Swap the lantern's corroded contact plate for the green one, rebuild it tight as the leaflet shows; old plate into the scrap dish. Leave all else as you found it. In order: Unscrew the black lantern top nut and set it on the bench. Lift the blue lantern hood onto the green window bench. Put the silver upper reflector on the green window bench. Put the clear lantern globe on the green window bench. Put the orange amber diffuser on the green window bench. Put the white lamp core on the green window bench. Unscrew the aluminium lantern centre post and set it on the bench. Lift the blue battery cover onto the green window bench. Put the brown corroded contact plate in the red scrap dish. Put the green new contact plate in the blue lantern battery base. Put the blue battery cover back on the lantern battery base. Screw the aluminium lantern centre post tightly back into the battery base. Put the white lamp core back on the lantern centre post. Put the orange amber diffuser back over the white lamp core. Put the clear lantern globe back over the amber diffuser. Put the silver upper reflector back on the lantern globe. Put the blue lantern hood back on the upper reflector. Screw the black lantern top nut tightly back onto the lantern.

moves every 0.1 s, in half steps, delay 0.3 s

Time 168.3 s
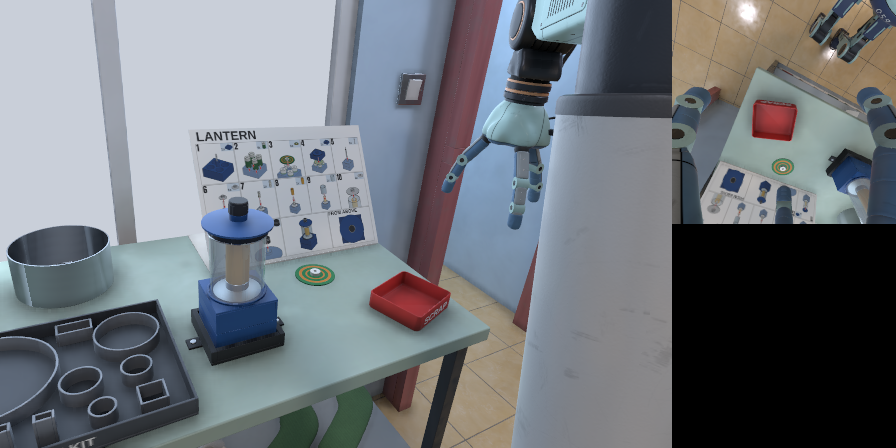C525 R569557414500600500411500454142t500418647i571541647m429541647e562489327

hold
R500496500
R500484500e500486500
R500470500e502470500
R500458502e502460500
R498448502e502458500
R498448500e502458500
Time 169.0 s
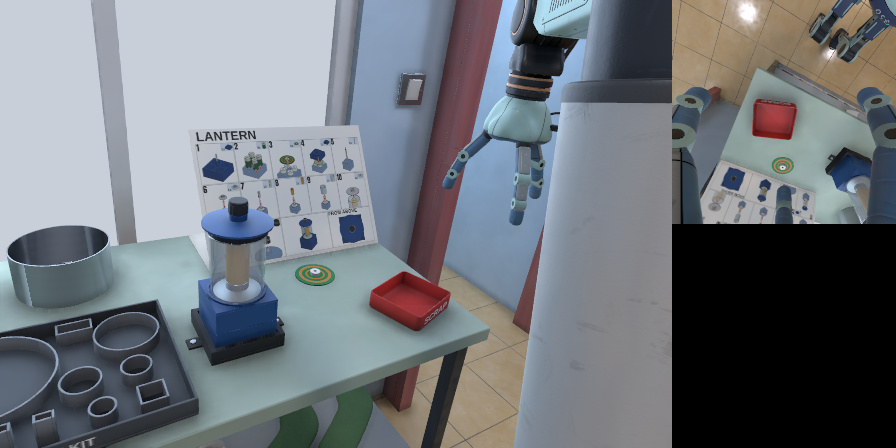C525 R569553413500600500411500454142t500418647i571541647m429541647e563486327

R500454500e502458498
R500462500e502458500
R500458502e502456500
R500458502e502454500
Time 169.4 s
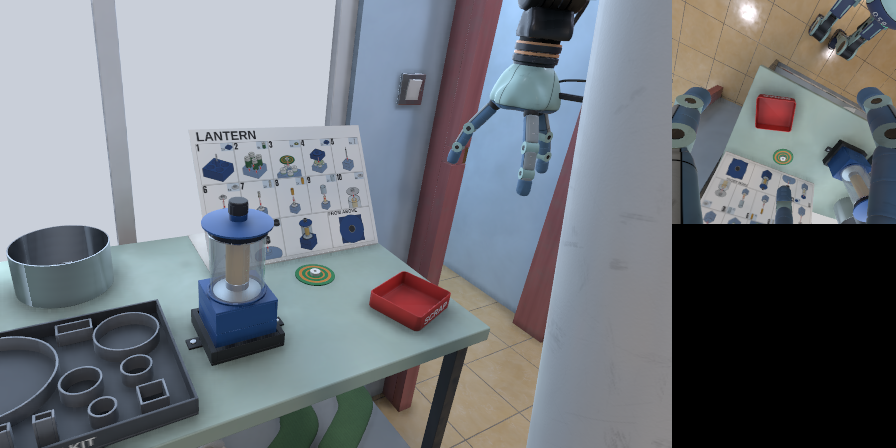C525 R569542414500600500411500454142t500418647i571541647m429541647e563476327

R500458500502500500500e502452498
R500460500e502452498
R500460500500500500500e502452500
R498474500e502454504
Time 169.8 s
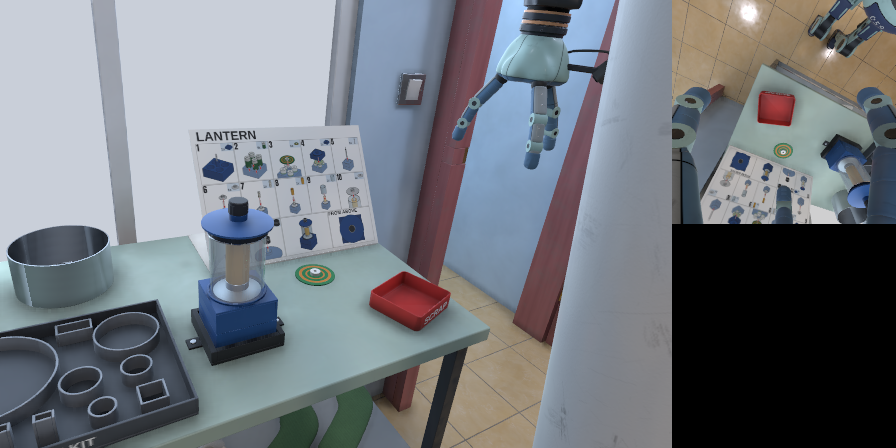C525 R569531414500600501411501454142t500418647i571541647m429541647e563467327

R500488500498500500500e502462504
R502498498
hold
R502500496
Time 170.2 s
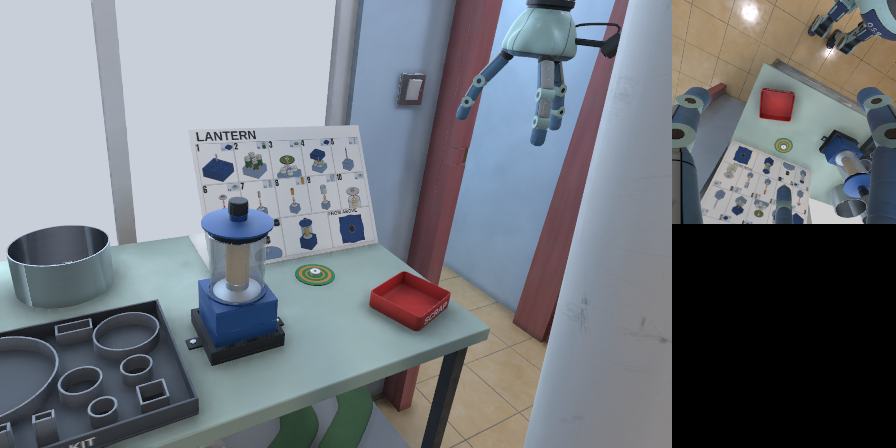C525 R569526414500600501411500454142t500418647i571541647m429541647e563457327

hold
hold
R482498502500506500500t500511500i491495500m509495500
R462498500500516500500t500512500i490494500m510494500
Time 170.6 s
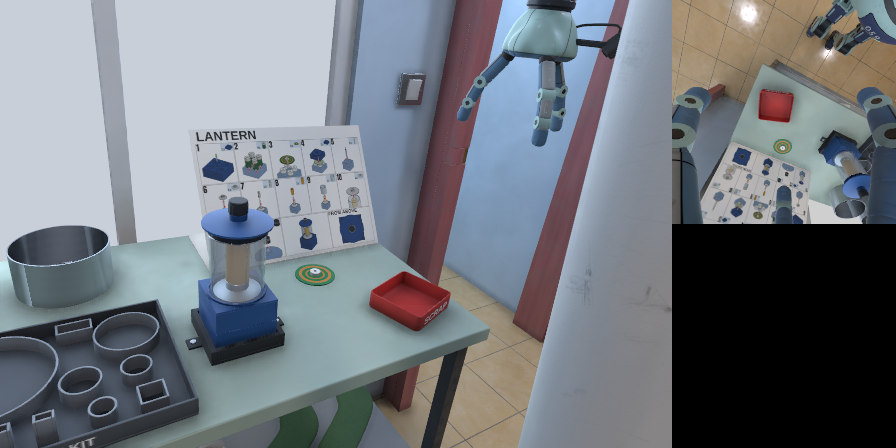C525 R569527413500600500411500454142t500418647i571541647m429541647e564456327

R437498495500532500500t500511500i491495500m509495500
R417500496500544500500t500507499i491495499m509495499
R405504495500554500500t500506500i491495500m509495500
R397506496500562500500t500505500i491495500m509495500
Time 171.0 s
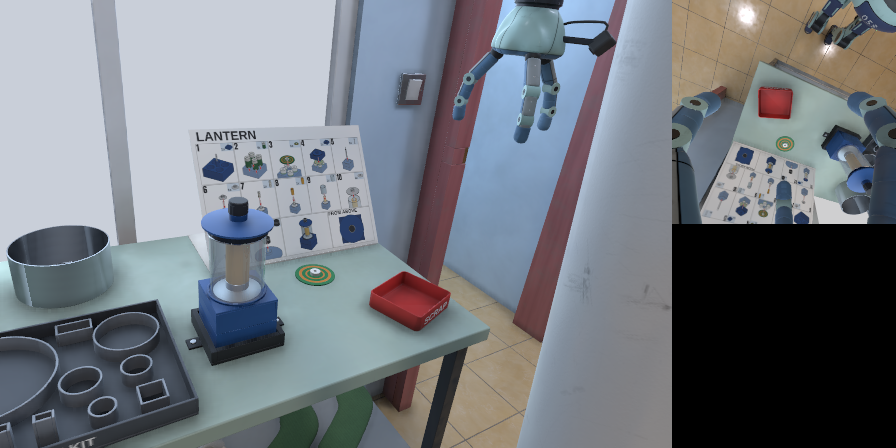C525 R561527413500600500406500467125t500430647i561535647m439535647e563456327

R397506496500566502500t500506500i490494500m510494500
R399508496500566502500t500507500i490494500m510494500
R397508496500566502500t500508500i490494500m510494500
R395510496500566502500t500508500i490494500m510494500
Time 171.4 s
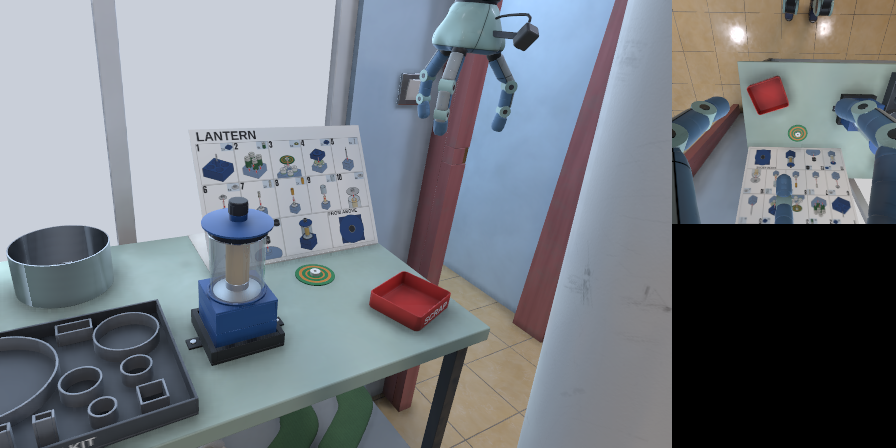C525 R539528412501600500401501511104t500437647i551529647m449529647e560457329

R397512496500566502500t500508500i490494500m510494500
R397516494500566502500t500508500i490494500m510494500
R399518496500566502500t500508500i489494500m511494500
R399520496500566502500t500511500i489494500m511494500
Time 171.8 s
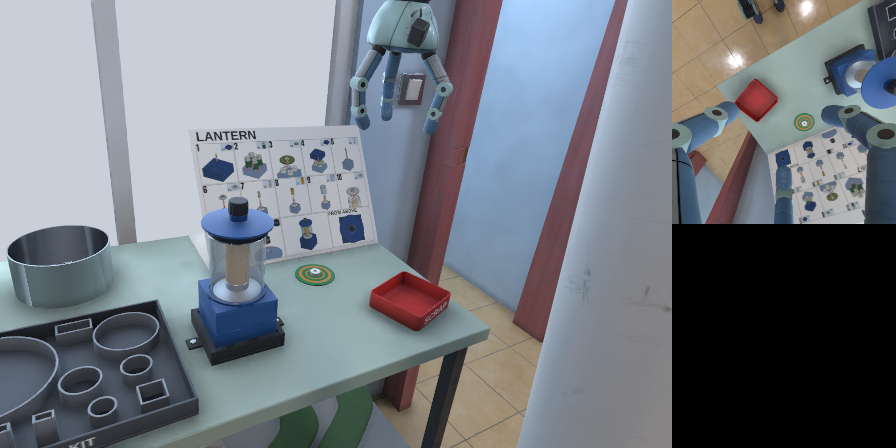C525 R517530411502600500418501558079t500447647i539522647m461522647e555459335

R399524496500566502500t500512500i495497500m505497500
R401528496502566502500t500512500i496498500m504498500
R405534497502566502500t500512500
R409542497500564504500t500511497i484491494m516491494
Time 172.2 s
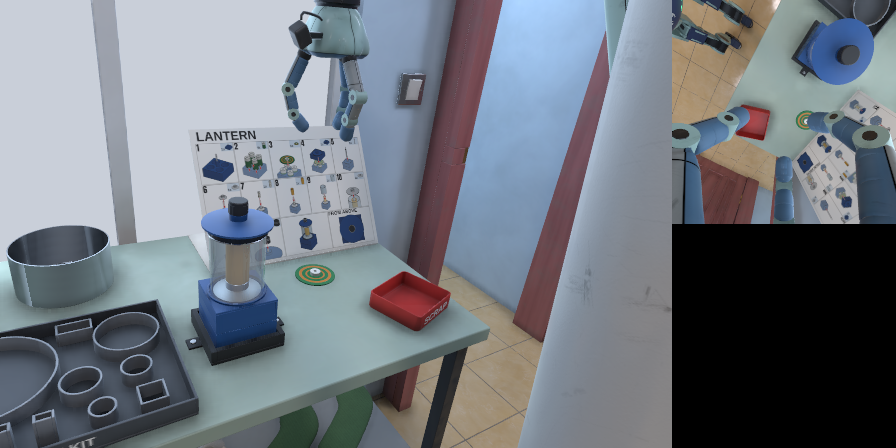C525 R494534410502600500456501590053t500459647i527516647m473516647e546463342

R417552498500558502500t500504500i499499500m501499500
R433558498500550502500t500501500
R460554499500536502500
R482542498500524502500
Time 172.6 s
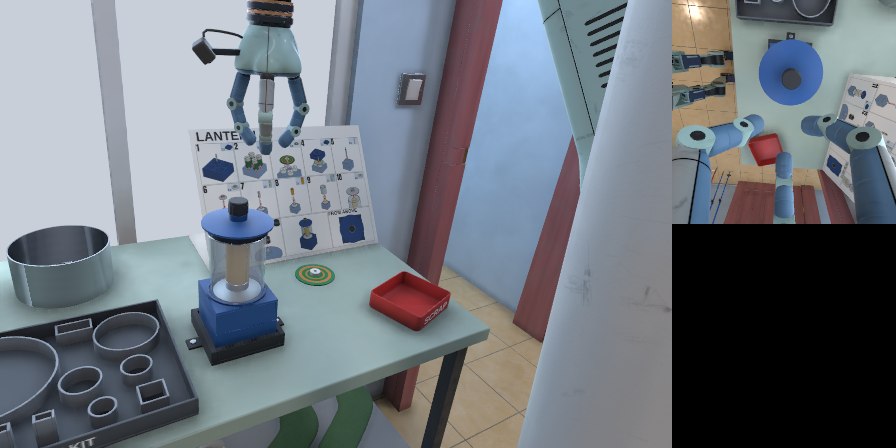C525 R473545409501600500507500600034t500471646i520511645m480511645e534469348

R496520500i501501500
R500506500
hold
hold
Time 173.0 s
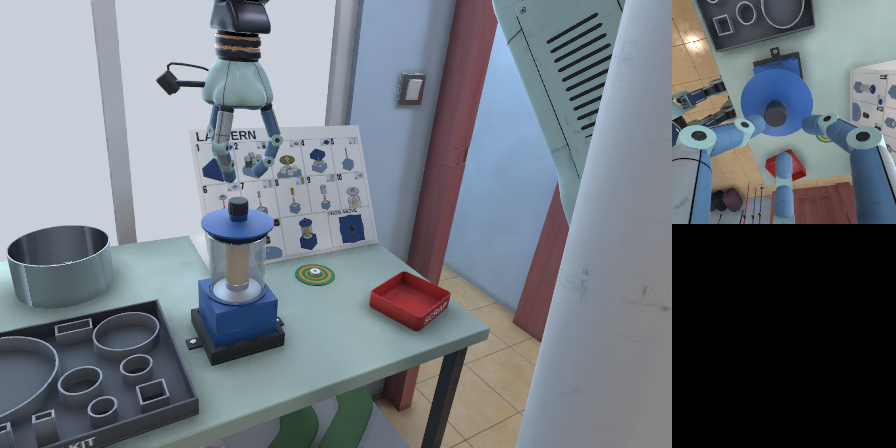C525 R469552409500600500522500598042t500471646i525514647m475514647e530472350

R502504496500542500500
R505510489500584500500
R505520487502598500500
R505528489502598500500
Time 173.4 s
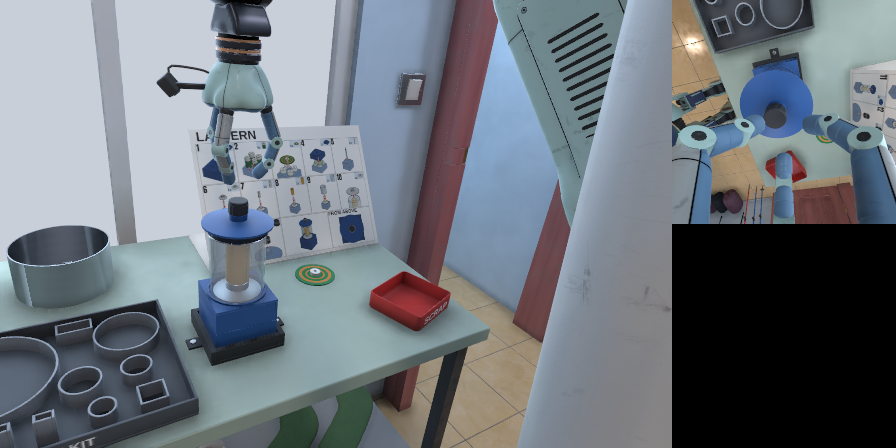C525 R469553408500600500542500591042t500471646i525515647m475514647e530472350

R503534494500600500500
R502536496500600500500
R500530498500596500500
R500522500500598500500t500504500i496497500m505497500
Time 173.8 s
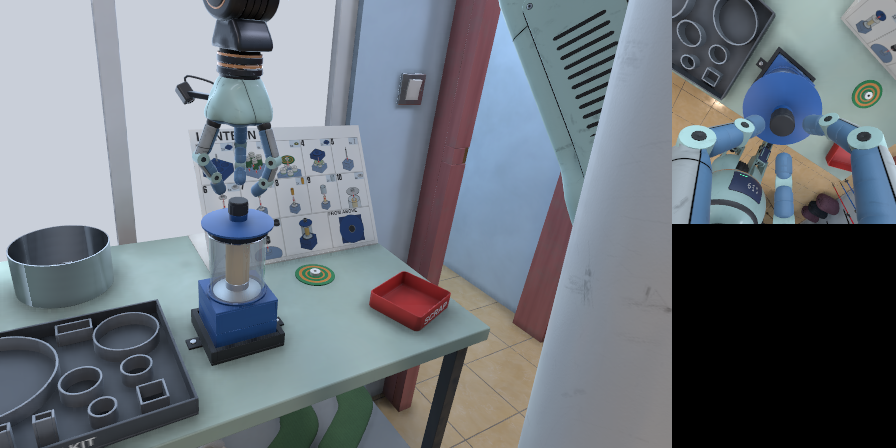C525 R470559406500600500589500546042t500471646i525515647m475514647e530471350

R500516500500600500500
R500510500502592500500t500504500i496497500m505497500
R500504500502556500500t500504500i495498500m505497500
Rt500504500i495498500m505497500
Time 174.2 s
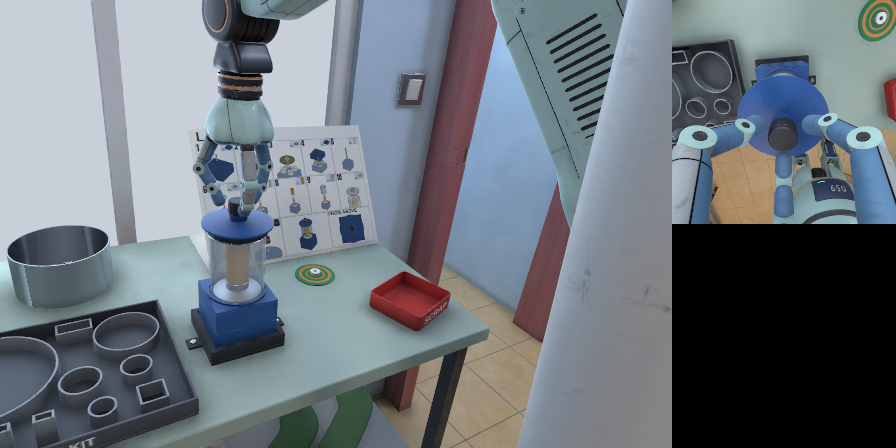C525 R470564406500600500596500473036t500474646i523513647m478512647e529472351

R500500500t500504500i495498500m505497500
Rt500504501i495497500m501500500
Rt500502499i497498498m505498498
Rt500506497i491494495m511494494
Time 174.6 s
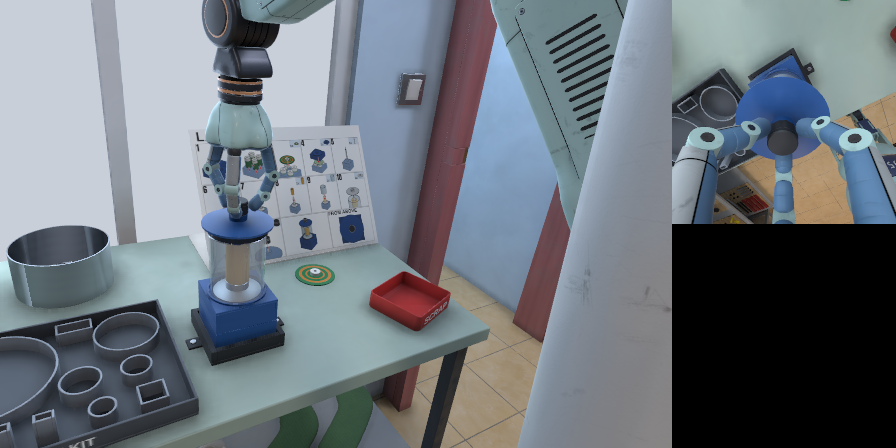C525 R470565406500600500587500450026t500478647i518511647m482510648e529472350

R500502500t500509495i488493493m514492492
Rt500508496m513492493
R500500500500492500500m512493494
R500500500500450500500
R498498502498406500500i490494495
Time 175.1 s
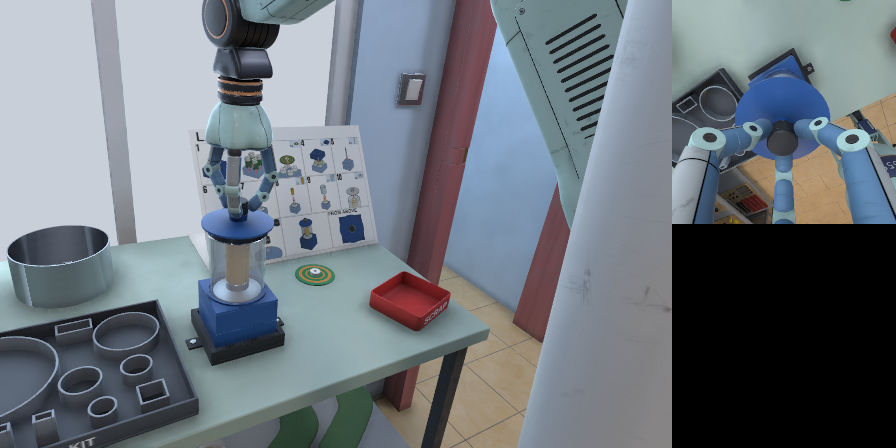C525 R470565406500600500587500450024t500479646i517510646m483509646e529472350

R498498502498386500500t500509497i489493495m513493494
R498500502500384500500t500510496i487492493m514492493
R500498500500382502500t500511495i486491492m516491491
R500498500500384502500t500512495i485491492m517490491
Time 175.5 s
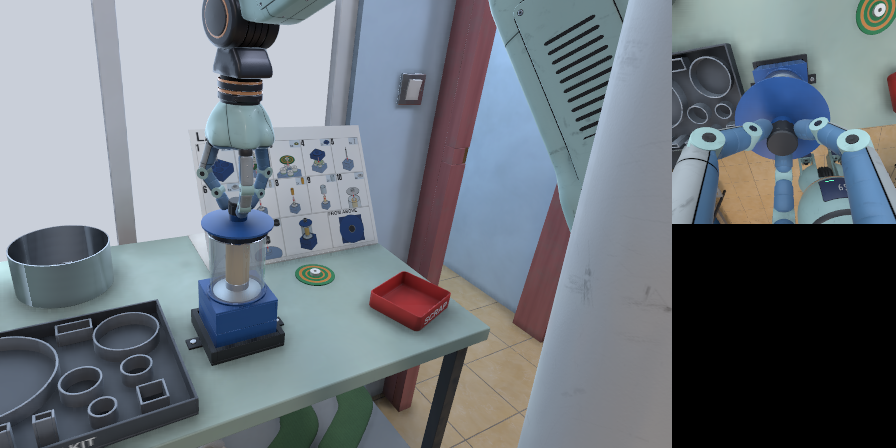C525 R470565406500600500600500507024t500479646i516510646m483509646e529473351

R500500500500382500500
R498498500500382500500m516490491
R498498500500382500500
R500498500500380500500
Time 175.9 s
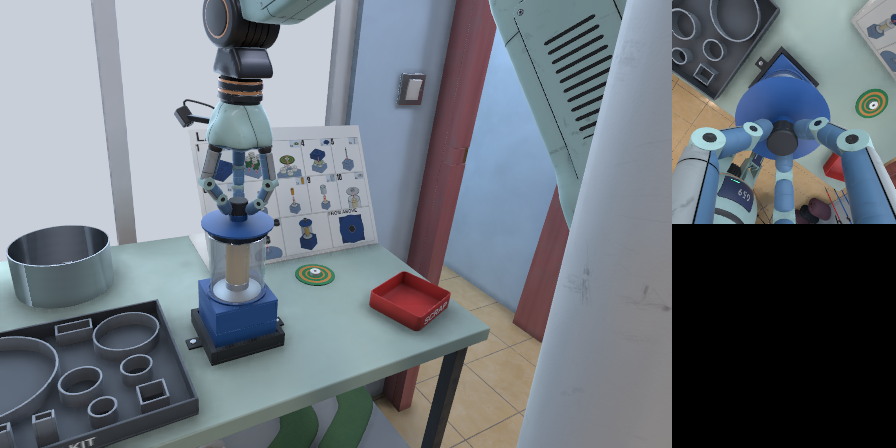C525 R470565406500600500557500582023t500479646i517510646m484509646e529472351

R500498498500380500500
R500498498498384500500
R500498500498384500500
R500500500500382500500
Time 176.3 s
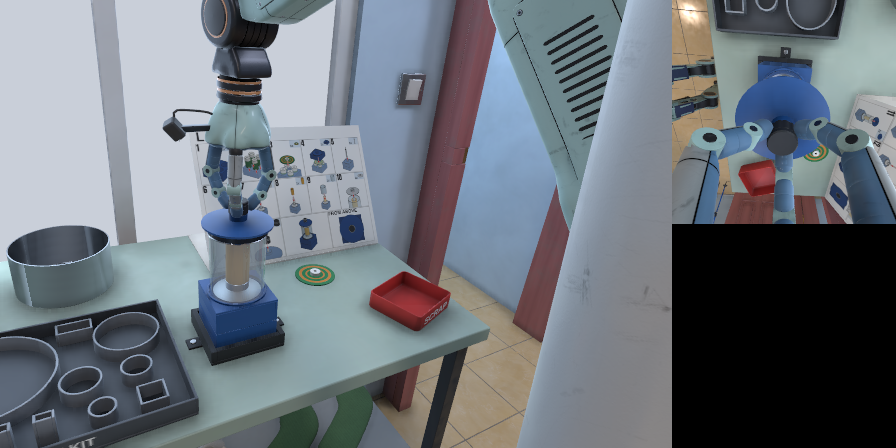C525 R469565406500600500470500596023t500479646i516510646m484509646e529472351

R502498498500382500500
R502498498500382500500
R502498500500382500500
R502498500500384500500
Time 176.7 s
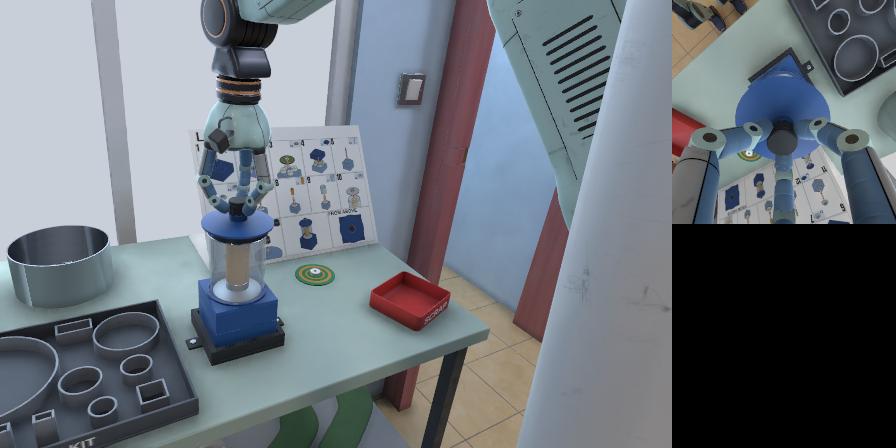C525 R469565406500600500407500537023t500479646i516510646m484510646e529473351

R502498500500380500500
R500498500500380500500
R500498500500380500500
R502498500500384500500m515489492
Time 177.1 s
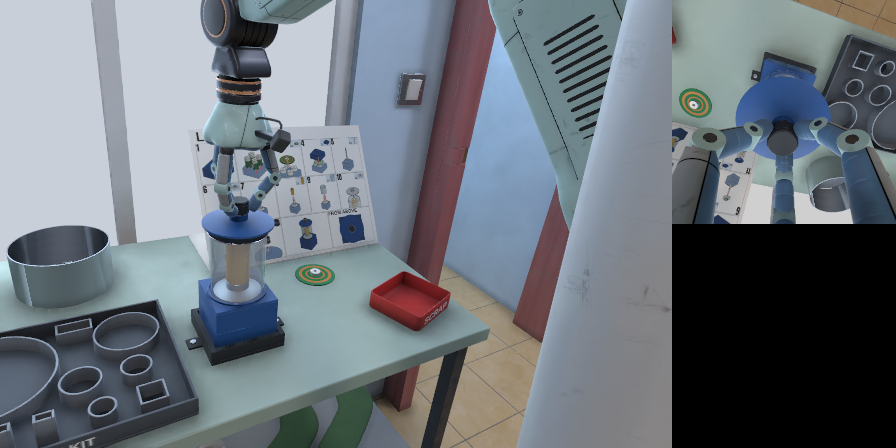C525 R470565406500600500413500451023t500479646i516510646m484510646e529472351

R502498502500384500500
R502498502500380500500t500509496i488493494m511491494
R500498502500380500500t500503499i496497498m504497498
R500500502500398500500t500499500i501500500m500501500
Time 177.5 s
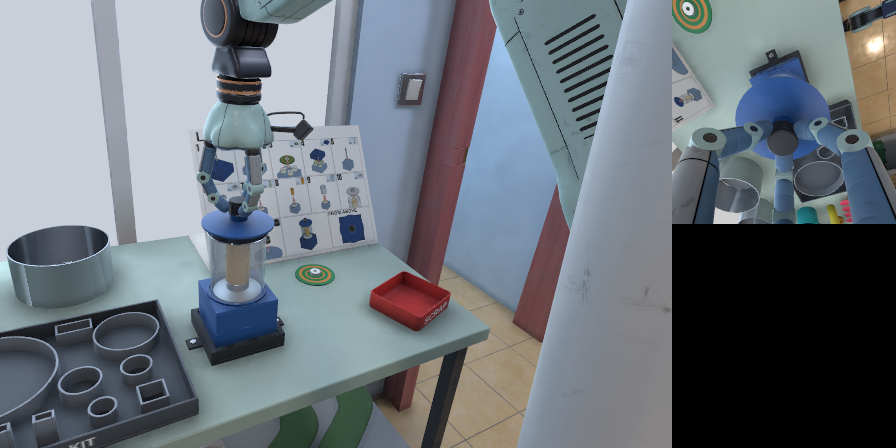C525 R470565406500600500484500401023t500479646i516510646m484509647e529472351

R500500502500480500500t500497500i503501500m498502500
R500500502500570500500t500495500i504502500m497502500
R498500500500612500500m497501499
R498500500500620500500t500499500
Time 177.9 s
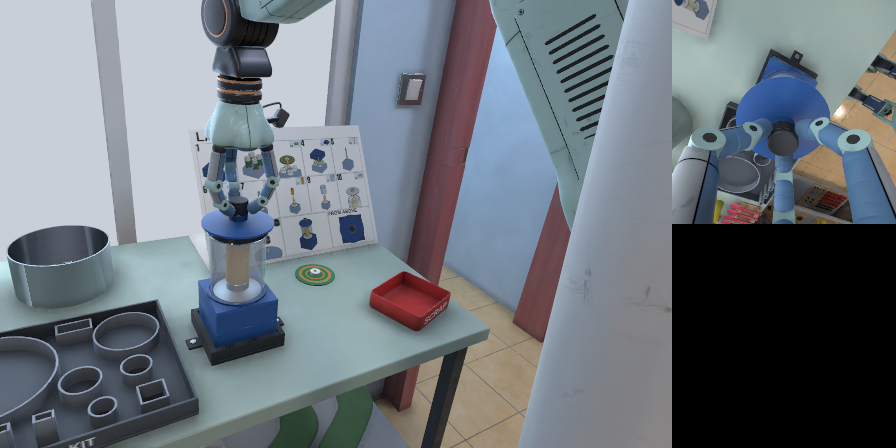C525 R470565406500600500534500406028t500477646i518511646m482512647e529472351

R500500500500618500500i502501500m497501500
R502500500500616500500t500500501
R500500500500616500500t500499500i502500500m498501500
R500500500500618500500t500499500i501500500
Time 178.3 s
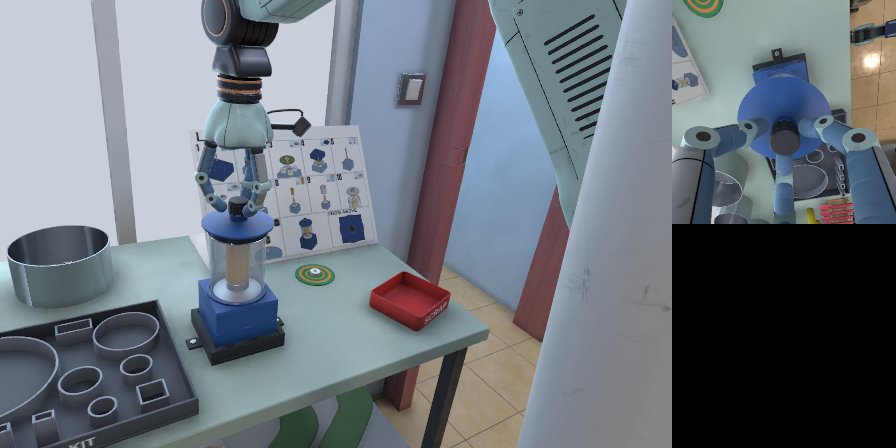C525 R470565406500600500457500410033t500475646i521513646m479512646e529472351

R500500500500620498500t500499500
R500500500500620498500
R500500500500616500500
R500500500500616500500
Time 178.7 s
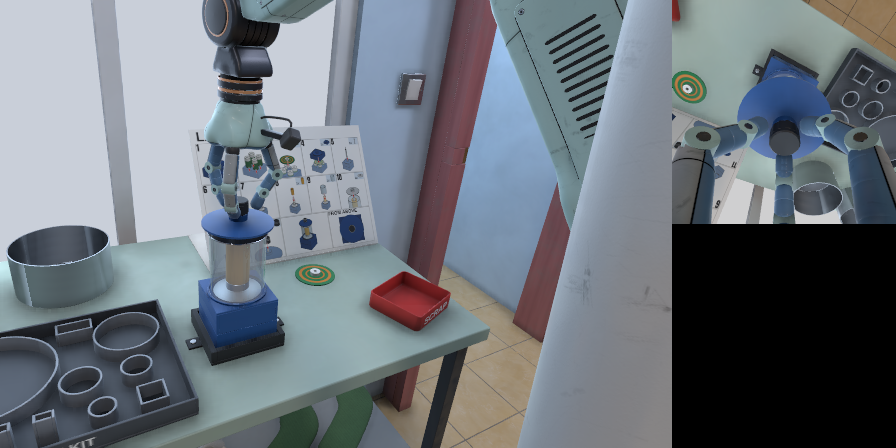C525 R470564406500600500403500478036t500474646i522513647m477513646e529472351

R500500500500618500500
R500500500500618500500
R500500500500618500500
R500500500500618500500
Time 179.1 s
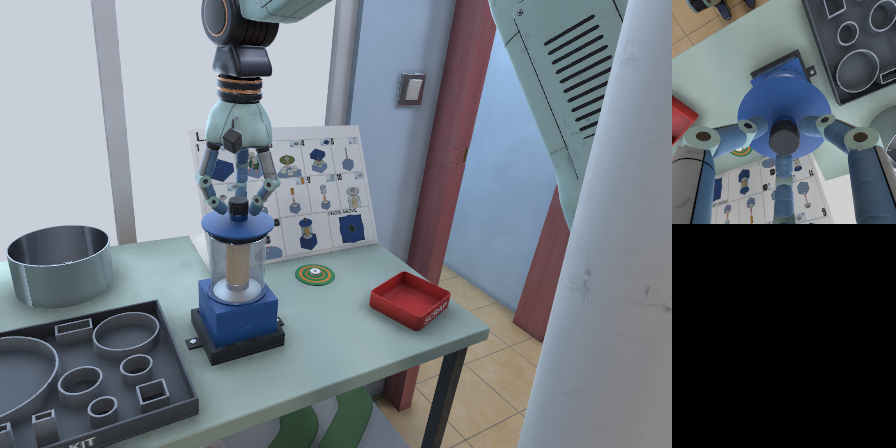C525 R470565406500600500429500570037t500474647i522513647m477513646e529472351

R500500500502616500500
R500500500502620500500
R500500500500618500500
R500500500500618500500
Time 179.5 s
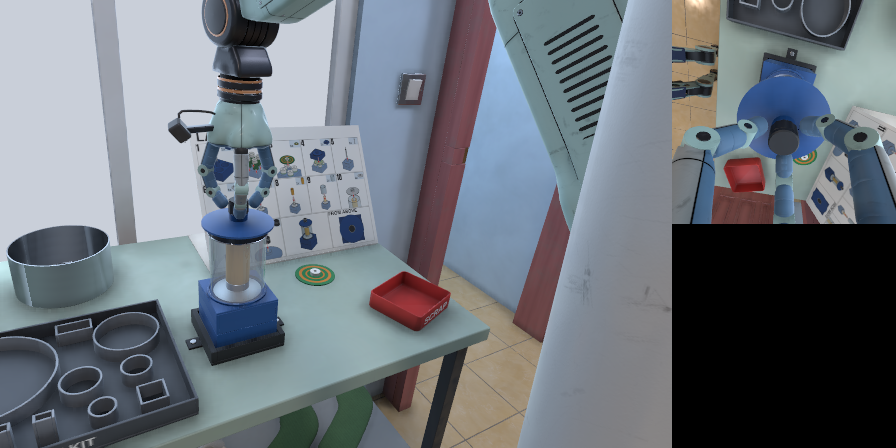C525 R470565406500600500499500600037t500474647i522513647m477513646e529472351

R500500500500616500500
R500500500500620500500
R500500500500616500500
R500500500500618500500t500505500i496498500m504498500
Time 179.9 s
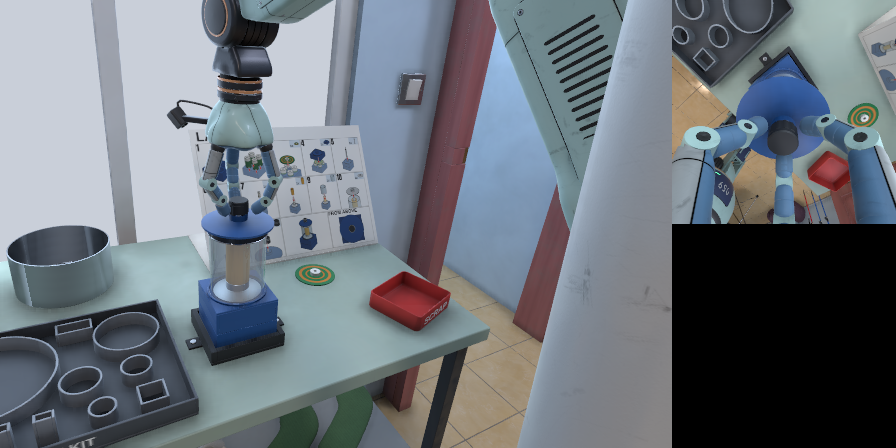C525 R470565406500600500578500563037t500474647i522513647m477513646e529472351

R500500500500620500500
R500500500500610498500t500505500i496498500m504498500
R500500500500568498500t500505500i496497500m504497500
R500500500502522500500t500505500i496497500m504497500
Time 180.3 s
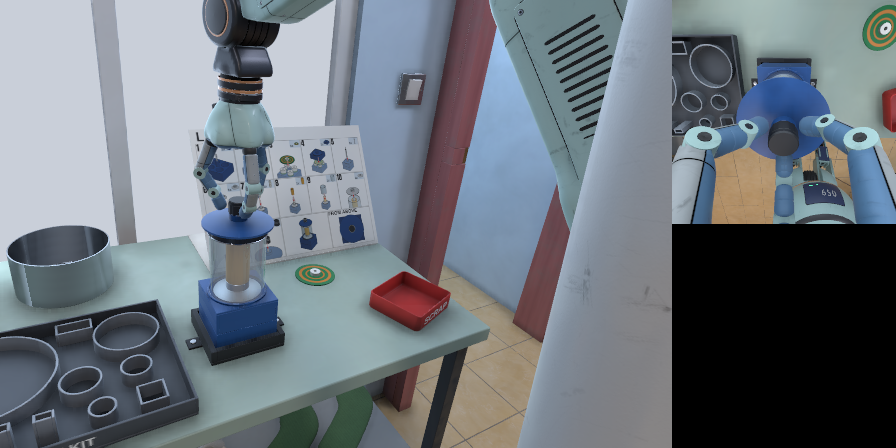C525 R470565406500600500598500479031t500477647i520512647m479512646e529472351

Rt500500499i496497500m499500500
R500500500500500500500t500504498i496498498m504497498
R500502500500492500500t500509495i490494494m511493494
R500500500500450500500t500511496i489494494m513492494
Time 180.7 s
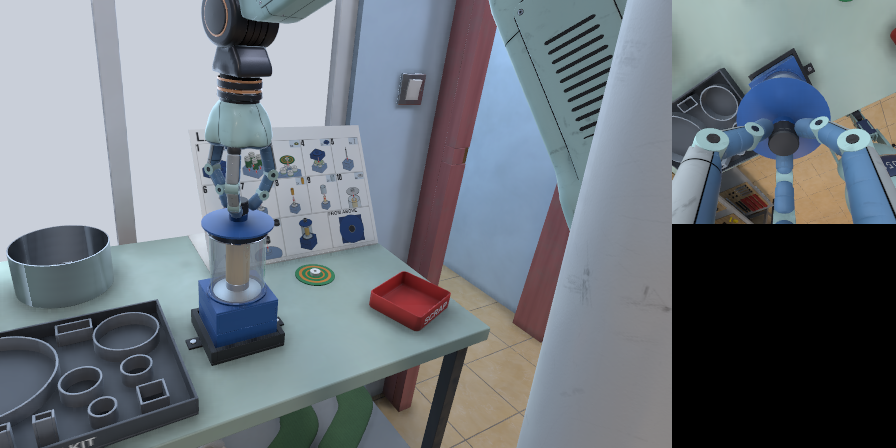C525 R470564406500600500587500450026t500479647i518510647m481511647e529472351

R500500498498406500500
R500500500498386500500t500510496i489493494
R500500500500382500500t500511495i488492493m513492493
R500500498500380500500t500513494i486491492m515491492
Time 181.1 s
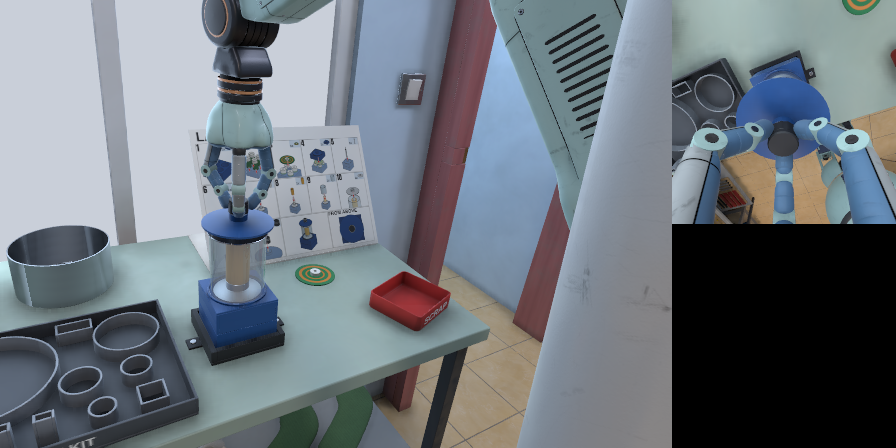C525 R470565406500600500599500485024t500480646i516510646m483511646e529472351

R500498498500382500500
R500498500500380500500m515490492
R502498500498380500500
R502498500498380500500
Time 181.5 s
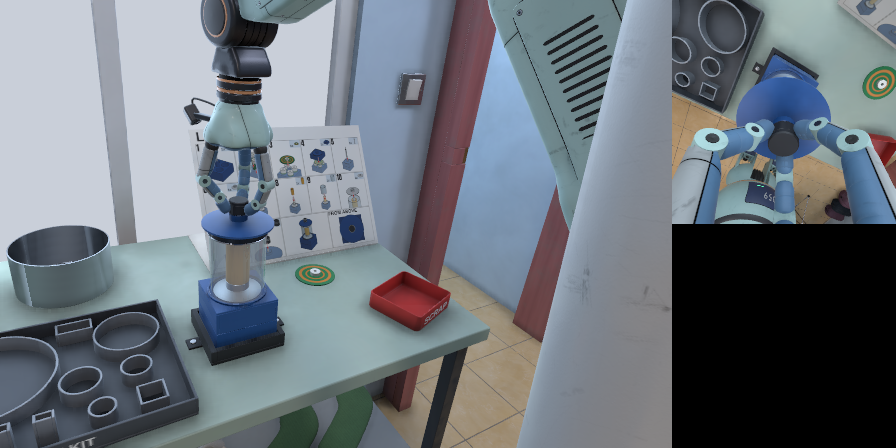C525 R470565406500600500574500567023t500481646i516510646m483511646e529472351

R500500500500382502500
R500498500500384502500
R502498500500382500500
R502500500500380500500
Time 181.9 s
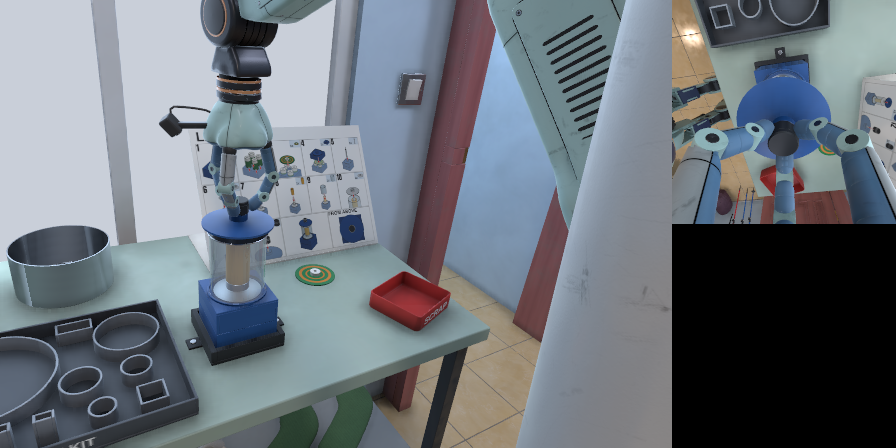C525 R470565406500600500493500600023t500481646i516510646m483511646e529472351

R500498500500382500500
R500498502500382500500
R500498502500382500500
R500498500500380500500i486490492
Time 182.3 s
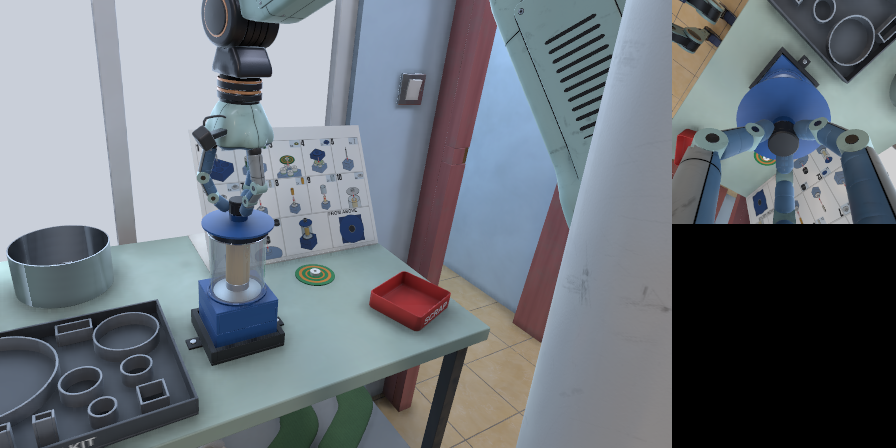C525 R470565406500600500418500557023t500481646i516510646m483511646e529472350

R500498500500382500500
R500498502500382500500
R500498502500382500500
R500498500500380500500
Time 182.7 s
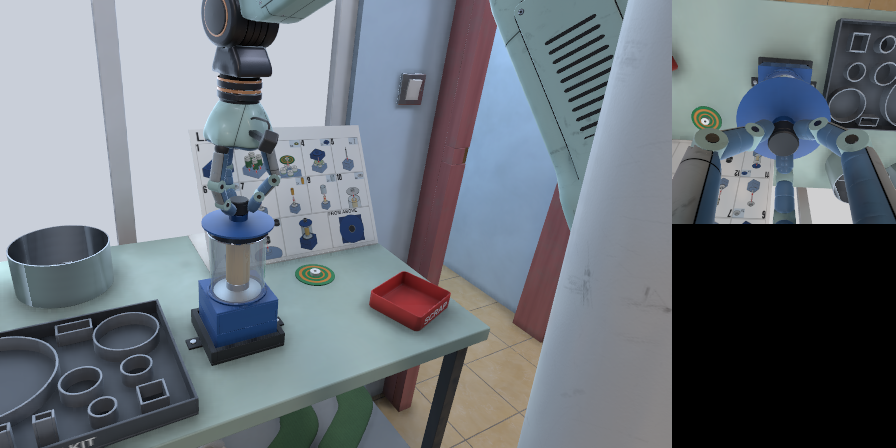C525 R470565406500600500408500461023t500481646i516509646m483511646e529472351

R500500500500384500500
R500498500500380500500
R500498500500382500500t500510496i489492494m511492494
R500498500500382500500t500503498i496497498m504497498
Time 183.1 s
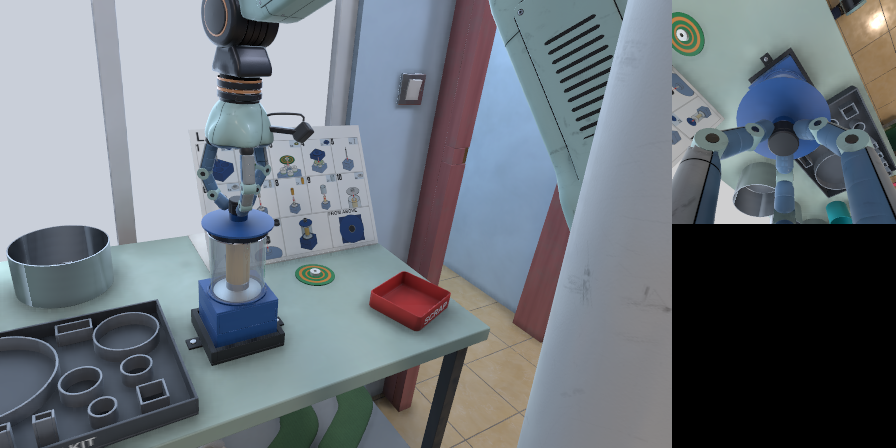C525 R470565406500600500464500407023t500481646i516510646m483511646e529472351

R500498500500398500500t500499500i501500500m499500500
R500500500500482500500t500497500i503502500m497502500
R500500500500570500500t500495500i504502500m496502500
R500500500500610500500
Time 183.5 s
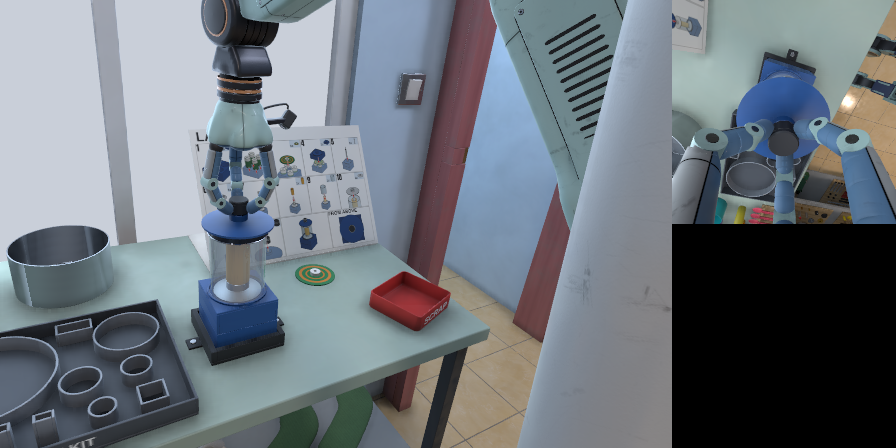C525 R470564406500600500546500411025t500479646i517510646m482511646e529472351

R500500500500620500500i503502500
R500500500500618500500
R500500500500618500500t500499500i502501500m499500500
R500500500500616500500
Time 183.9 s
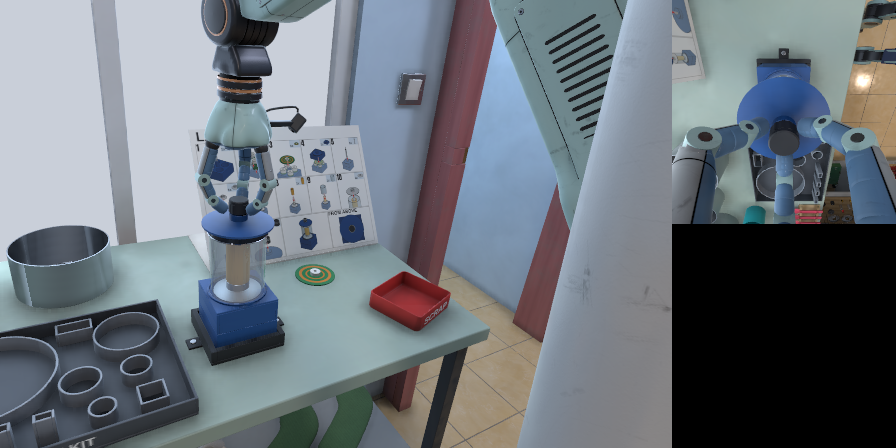C525 R470564406500600500468500405034t500475646i521512646m478513646e529472351

R500500500500618500500m499500500
R500500500500618500500
R500500500500618500500
R500500500500616498500
